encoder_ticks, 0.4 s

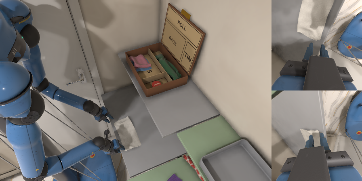R joints -19 -26 96 -9 -42 115, 335 -152 61, 48 5 -88, -88 2 -48, 25. L joints -36 -22 93 -18 -48 -35, 331 94 58, 46 -5 -89, -88 -18 -45, 27. Torso joints 839. Base. Camera 303 -669 1196, 20 63 -75, 93 -36 -5
1829,1748,3139,1942,1572,3356,25,1634,1794,3111,1843,1502,1652,27,839,0,0,2048

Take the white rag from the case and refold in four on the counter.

1914,1745,3190,2022,1498,3218,28,1682,1810,3160,1923,1403,1696,31,839,0,0,2048
